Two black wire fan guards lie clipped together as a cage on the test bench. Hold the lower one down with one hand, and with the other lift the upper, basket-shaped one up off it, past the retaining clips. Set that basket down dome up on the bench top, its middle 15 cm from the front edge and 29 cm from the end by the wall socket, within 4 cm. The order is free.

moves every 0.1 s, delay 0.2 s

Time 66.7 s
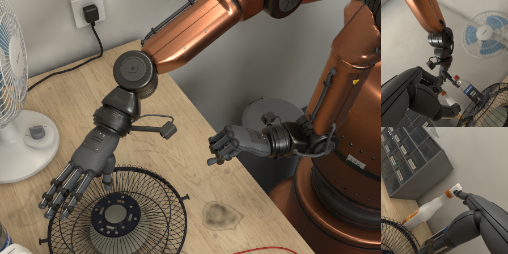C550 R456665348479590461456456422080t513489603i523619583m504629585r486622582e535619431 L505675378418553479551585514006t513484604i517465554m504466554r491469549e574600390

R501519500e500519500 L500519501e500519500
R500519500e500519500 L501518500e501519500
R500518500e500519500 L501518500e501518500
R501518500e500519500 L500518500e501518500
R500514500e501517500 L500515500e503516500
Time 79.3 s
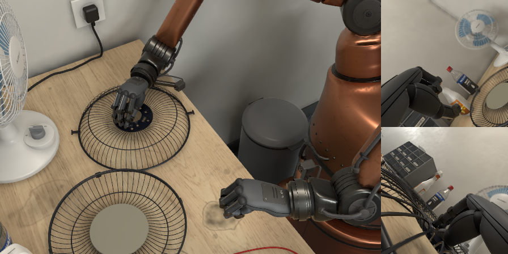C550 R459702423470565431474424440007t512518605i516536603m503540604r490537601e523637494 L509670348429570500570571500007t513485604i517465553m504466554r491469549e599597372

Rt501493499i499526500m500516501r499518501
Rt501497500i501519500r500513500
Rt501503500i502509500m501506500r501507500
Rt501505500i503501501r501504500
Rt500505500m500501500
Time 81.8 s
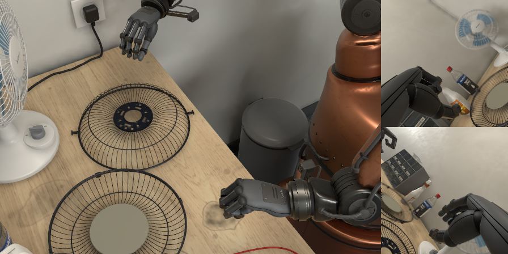C550 R468669444472571435472429435026t513520604i517559605m503559605r489559602e543607502 L509670348429570500570571500007t513485604i517465553m504466554r491469549e599597372

hold
hold
hold
hold
hold
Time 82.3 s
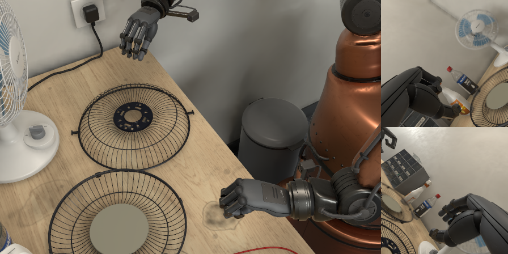C550 R468669444472571435472429435026t513520604i517559605m503559605r489559602e543607502 L509670348429570500570571500007t513485604i517465553m504466554r491469549e599597372

done
